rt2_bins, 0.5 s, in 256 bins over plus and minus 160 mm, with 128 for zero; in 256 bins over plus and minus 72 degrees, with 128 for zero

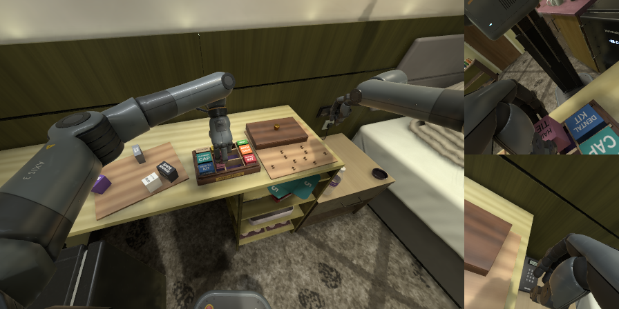R 729 -419 142, -1 1 -100, 100 0 -1, 13, tips 17 32 124, 25 62 125, 6 62 124, -13 40 66. L 548 55 112, 0 0 -100, 96 28 0, 34, tips 17 -19 124, 26 -69 124, 6 -69 125, -13 -42 57. Base. Camera 130 1 560, 69 1 -73, 2 -100 0

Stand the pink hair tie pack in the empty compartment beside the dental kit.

0 128 128 128 128 128 128 220 128 128 128 128 128 128 128 128 128 128 128 128 128 128 108 128 128 128 206 128 128 128 128 128 128 128 128 128 128 128 128 128 128 128
